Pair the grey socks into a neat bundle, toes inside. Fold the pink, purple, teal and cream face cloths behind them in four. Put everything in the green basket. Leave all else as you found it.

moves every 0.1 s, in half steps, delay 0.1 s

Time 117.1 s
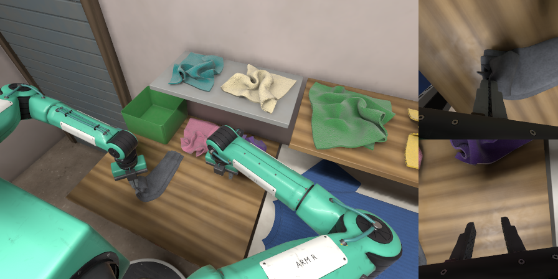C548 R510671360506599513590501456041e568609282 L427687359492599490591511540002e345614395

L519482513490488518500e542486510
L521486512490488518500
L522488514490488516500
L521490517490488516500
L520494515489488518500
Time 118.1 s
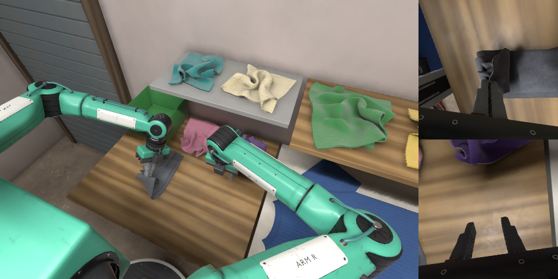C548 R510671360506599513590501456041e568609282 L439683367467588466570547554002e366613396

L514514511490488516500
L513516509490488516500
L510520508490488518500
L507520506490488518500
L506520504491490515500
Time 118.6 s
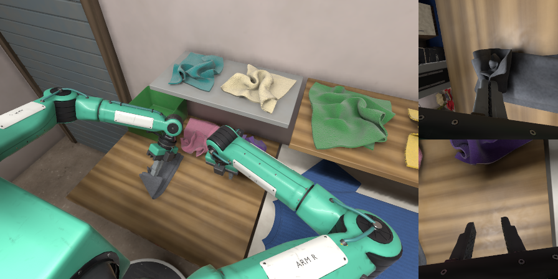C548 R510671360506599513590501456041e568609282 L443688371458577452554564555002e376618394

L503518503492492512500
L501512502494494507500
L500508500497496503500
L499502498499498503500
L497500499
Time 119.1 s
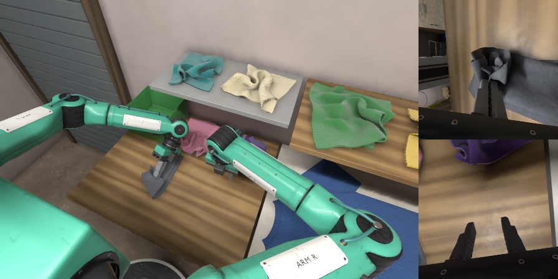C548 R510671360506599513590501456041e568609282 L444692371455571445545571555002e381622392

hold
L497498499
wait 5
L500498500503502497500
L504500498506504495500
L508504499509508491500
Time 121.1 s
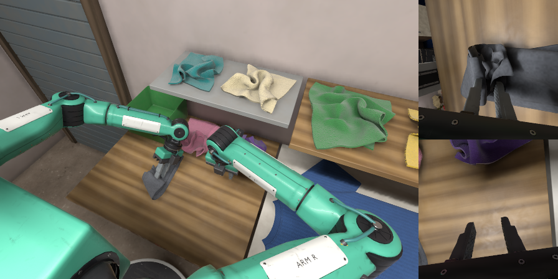C548 R510671360506599513590501456041e568609282 L447693371457579456555562556020e382621392

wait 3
L501494502
L505488506
L512478512e516482502
L516468517502500499500
L511468515506498495500
L505470511513496490503
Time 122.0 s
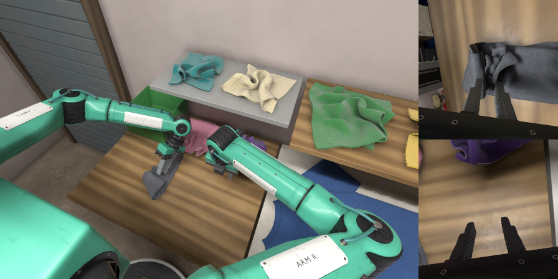C548 R510671360506599513590501456041e568609282 L450689374457579456555561557020e384617393

L500472511518494485500
L500476509522492481500
L496478511524492480500
L492478512524492480503
L487480515524492480500
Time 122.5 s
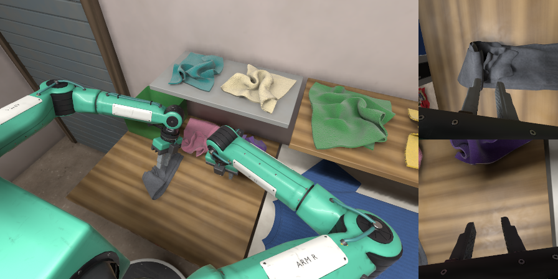C548 R510671360506599513590501456041e568609282 L451682378472591469559542569023e375611396

L481482517524492480500
L477486517524492480500
L475488518522492481503e447480504
L475490518521494484500
L474492516519494485500
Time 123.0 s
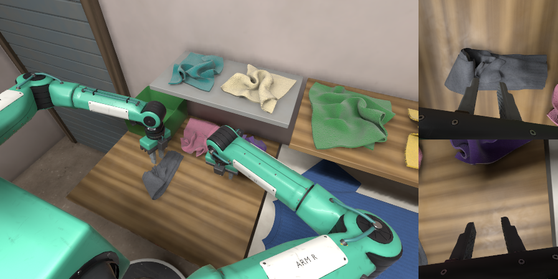C548 R510671360506599513590501456041e568609282 L446678382491599490559514580029e360605398

L481496511513496490500
L487498506508498494500
L493498503503498497500
L497498499
hold
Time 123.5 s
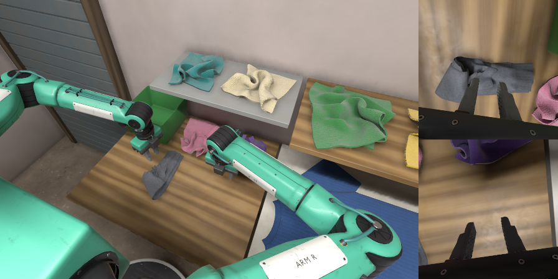C548 R510671360506599513590501456041e568609282 L442677386500600500556500583029e351604398

hold
L503502503
L509504509500498500503
L518508516498494501500
L526512523496492502500
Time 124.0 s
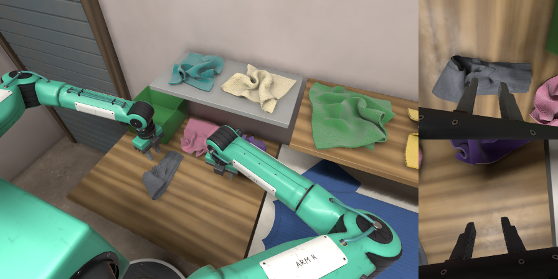C548 R510671360506599513590501456041e568609282 L443678387500600500555500583032e352604398

L532518527497492503500
L535520533497490503503
L534522531495490502500
L528524529495490502500
L522524525496488502500e536512497
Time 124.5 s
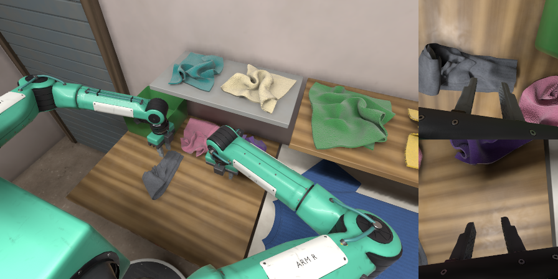C548 R510671360506599513590501456041e568609282 L453684395497600495548506588035e362608398

L519524522496488502500
L514524520
L510526517500496500503
L507528516
L504528514
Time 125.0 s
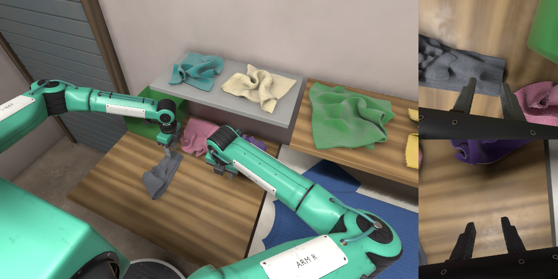C548 R510671360506599513590501456041e568609282 L457692401496600492541509591038e369612397

L502524510
L503520507
L502516504
L500508500
L497502499
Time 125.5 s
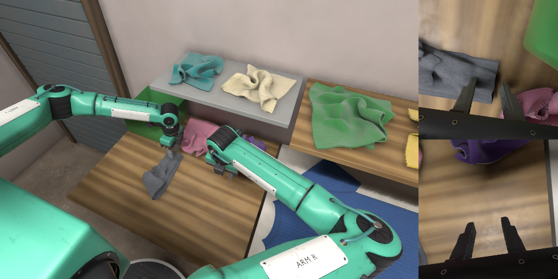C548 R510671360506599513590501456041e568609282 L458698404496600493541508591038e372615395

hold
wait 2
L500500500
L499502498
L497504499
L497504499
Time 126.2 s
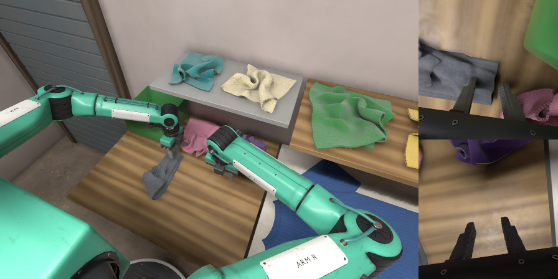C548 R510671360506599513590501456041e568609282 L458699404496600493541508591038e372616395

L497504499
L498504496
L498504496
L499504498
L497504499
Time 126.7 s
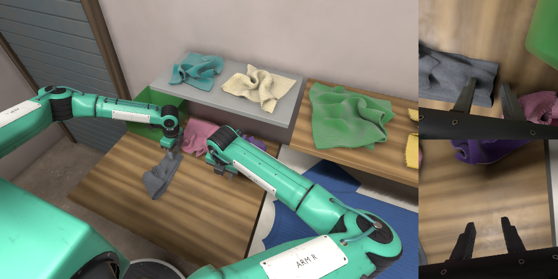C548 R510671360506599513590501456041e568609282 L458700404496600493541508591038e372617395

L497504499
hold
hold
hold
L498504496
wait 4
L497504499500500500494
hold
hold
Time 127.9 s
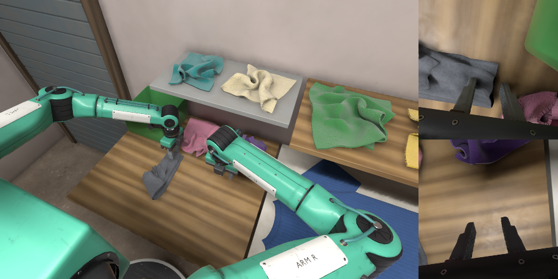C548 R510671360506599513590501456041e568609282 L458700404496600492541509591033e372617395

hold
L499506498501500497493
L499504498
L497504499500500500500
hold
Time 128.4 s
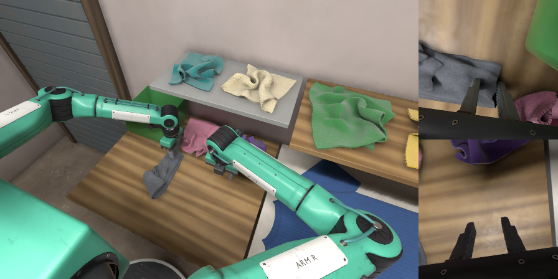C548 R510671360506599513590501456041e568609282 L458700404496600492541509591026e372617395

L497504499502500499493
hold
hold
hold
L497504499500500500493
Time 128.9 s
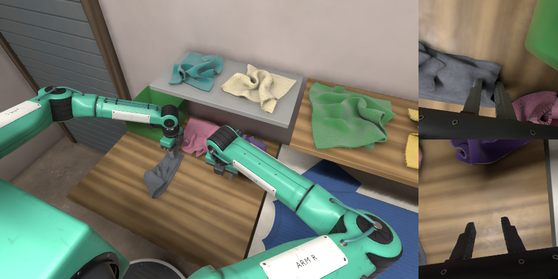C548 R510671360506599513590501456041e568609282 L458700404496600492541508591020e372617395

hold
hold
hold
L497506499500500500493
L497504499500500500493
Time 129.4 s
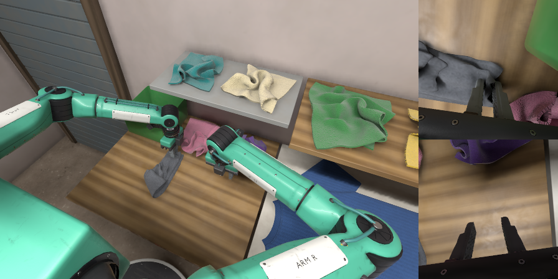C548 R510671360506599513590501456041e568609282 L458700404496600492541509591008e372617395

hold
hold
hold
hold
hold
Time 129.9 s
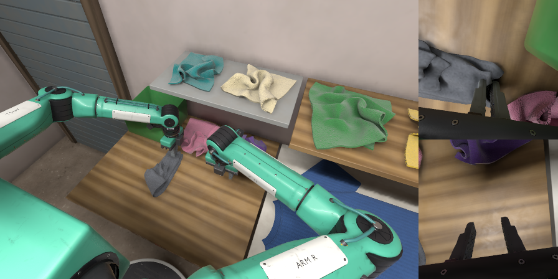C548 R510671360506599513590501456041e568609282 L458700404496600492541509591008e372617395

hold
hold
hold
L497504497
hold
L497504499
hold
hold
hold
hold
hold
hold
hold
hold
hold
hold
hold
L497506497
hold
L497504499
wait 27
L497498497502500499500
L496494495504500498500
L495486494507502497500
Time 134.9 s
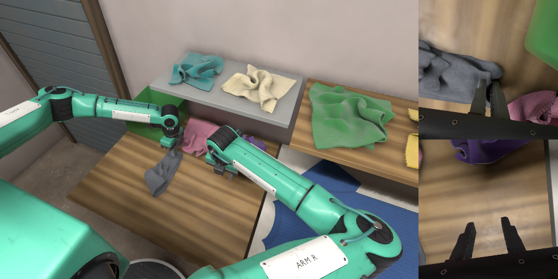C548 R510671360506599513590501456041e568609282 L458699404496600493541508591007e372617395

L494478492511502495500
L492470488515500493500
L491466484515500493500
L490466483515500493500
L489470481515500493500
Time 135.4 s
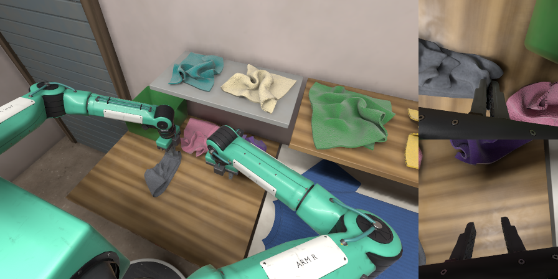C548 R510671360506599513590501456041e568609282 L457693401501600503542497591006e367613396

L487470477515500493500
L487472475515500493500
L485474476515500493500e482484504
L486476474513502494500
L485478472513502494500e483510497
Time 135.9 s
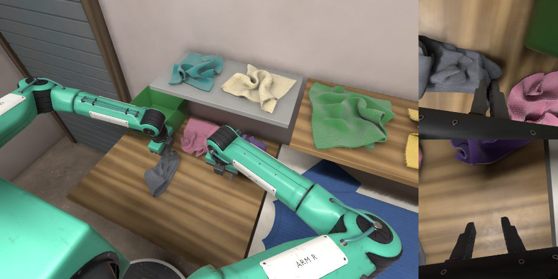C548 R510671360506599513590501456041e568609282 L454686396507598517541481589006e360609397

L484480470513500494500e472550486
L482484471513500494500e470578476
L482486471515500493500e472582471
L482488471515500495500e478574471
L483490468515500495500e480566472
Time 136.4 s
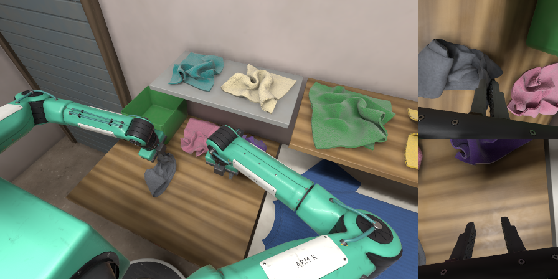C548 R510671360506599513590501456041e568609282 L450681388513595529540468586006e353622393

L483492468515500493500e482560471
L481494469515502493500e481556469
L481496469515502493500e483552468
L483500468515500493500e486548469
L483504468517500494500e488546468
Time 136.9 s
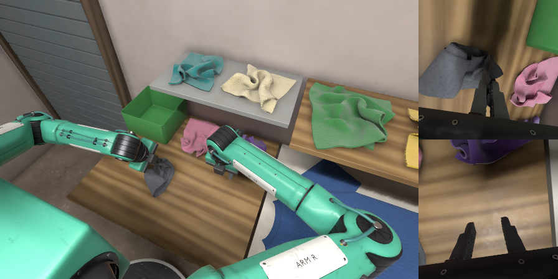C548 R510671360506599513590501456041e568609282 L446679379519589542539454580006e347638385

L483506468517500494500e487544466
L484508470516500493500e485540467
L484512470516500493500e483538468
L485516472516500493500e482536466
L487520475516500493500e479536463
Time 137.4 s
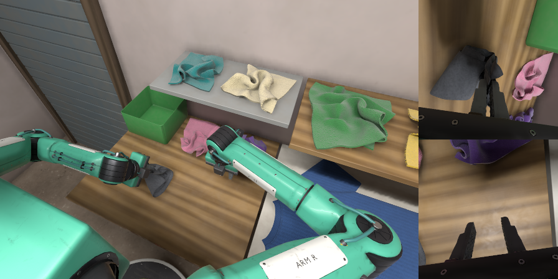C548 R510671360506599513590501456041e568609282 L441681371525580555536440572006e343650376

L488522479518500492500e478536462
L489524481518500492500e478532462
L491524484516502493500e479528463
L492522488515502493500e481522469
L494516492509500496500e488520473
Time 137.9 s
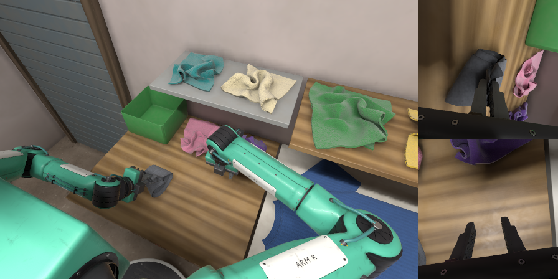C548 R510671360506599513590501456041e568609282 L439687366531568566531427561006e337659365

L498508496505500498500e492514477
L499504498
hold
hold
hold
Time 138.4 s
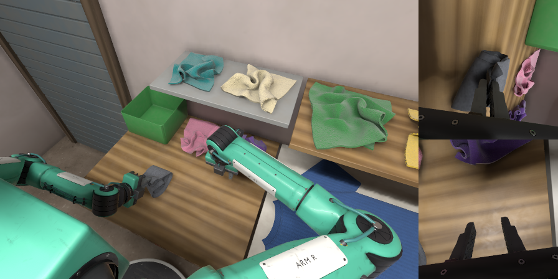C548 R510671360506599513590501456041e568609282 L438690365532564570530423557006e335662361

hold
L498500496e499506492
L499500494e497512484
L499502492503500501500e498514481
L500504489503502503500e500516480
L500506489e500516480
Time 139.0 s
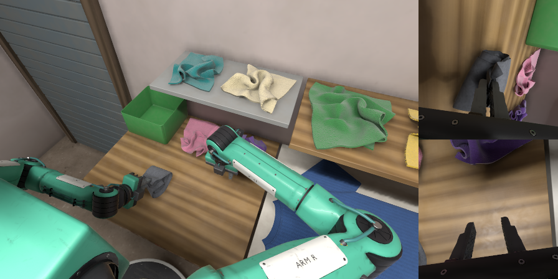C548 R510671360506599513590501456041e568609282 L438690363532564570531423556006e334664358

L500504489501502502500e497514479
L499502492e497512479
L499502492e498510481
L498500496e500506491
Le501502497
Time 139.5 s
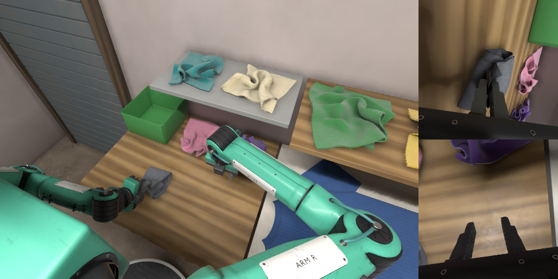C548 R510671360506599513590501456041e568609282 L438691361532564570532423555006e334668352

hold
hold
L499498498500500500516
hold
hold
hold
